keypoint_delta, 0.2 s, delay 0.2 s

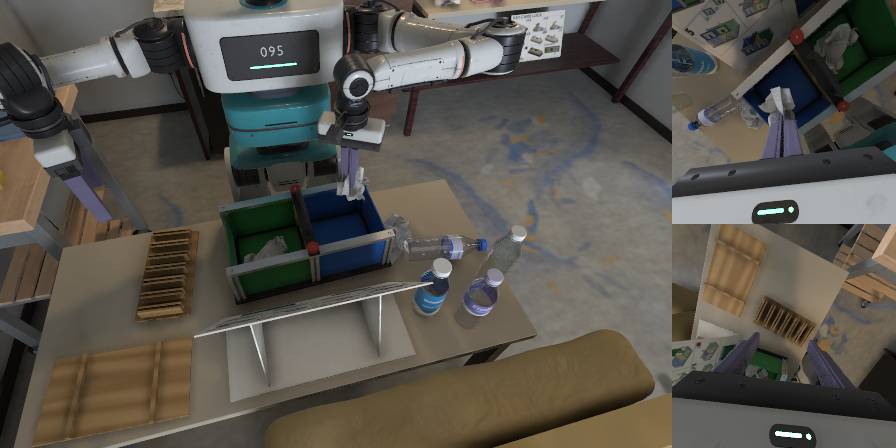R -453 534 482, 0 100 0, -48 0 88, 90. L 35 615 611, 1 100 0, -97 1 25, 2. Base. Camera 1616, 1 79 62, 100 -1 0

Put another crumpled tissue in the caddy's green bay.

R500500500500500500500500500 L407467480503500499493500497 B500500500
